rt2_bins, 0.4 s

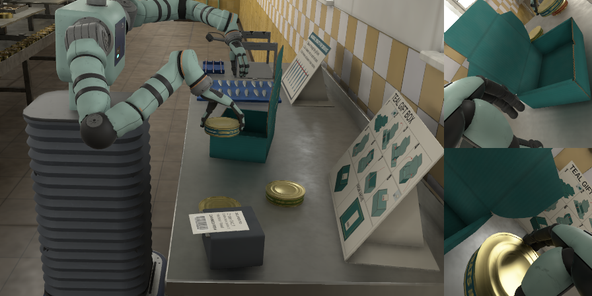R 424 -331 135, 8 -2 -100, 98 -16 8, 81, tips 13 -19 99, 18 90 103, 3 89 106. L 485 112 175, 6 -13 -99, -45 88 -14, 40, tips 13 -13 105, 18 -66 105, 4 -66 105. Base. Camera 380 -1629 610, 3 92 -39, 100 -2 3

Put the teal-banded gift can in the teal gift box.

0 151 195 125 127 128 146 0 128 128 128 128 128 128 128 128 128 128 128 128 128 128 128 127 128 128 128 128 128 128 128 128 128 128 128 128
